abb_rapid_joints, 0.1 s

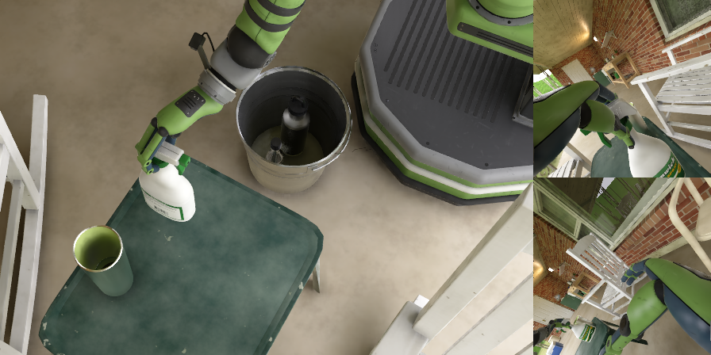R joints 11 56 5 105 98 55 -80, 626 -2 736, -22 97 -14, 98 21 -6, 118, tips 15 -28 141, 23 110 144, 6 110 144. L joints 17 33 -32 116 33 -43 -10, 498 727 691, 16 40 -90, -33 -84 -43, 30, tips 15 -18 148, 23 -64 144, 6 -63 144. Torso joints 286. Camera 161 1153 1834, 13 -37 -92, -92 -40 3
T_ROB_R: MoveAbsJ [10.8,55.6,4.8,104.9,97.9,54.7,-80.3], vmax, fine, tool0;
T_ROB_R: g_MoveTo 118.1;
T_ROB_R: Set_thumb [15.1,-27.7,140.8];
T_ROB_R: Set_index [23.2,110.2,143.8];
T_ROB_R: Set_middle [6.2,110.4,143.8];
T_ROB_L: MoveAbsJ [16.7,33.4,-31.8,115.8,33.1,-43.4,-10.3], vmax, fine, tool0;
T_ROB_L: g_MoveTo 30.5;
T_ROB_L: Set_thumb [15.3,-18.0,147.6];
T_ROB_L: Set_index [22.6,-63.7,143.8];
T_ROB_L: Set_middle [5.9,-63.3,143.8];
Set_torso [285.9];

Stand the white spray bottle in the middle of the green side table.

T_ROB_L: MoveAbsJ [22.9,32.9,-31.8,114.6,25.0,-42.0,-6.1], vmax, fine, tool0;
T_ROB_L: g_MoveTo 15.3;
T_ROB_L: Set_thumb [18.2,-46.3,146.1];
T_ROB_L: Set_index [20.3,-46.1,137.6];
T_ROB_L: Set_middle [5.9,-53.1,139.5];
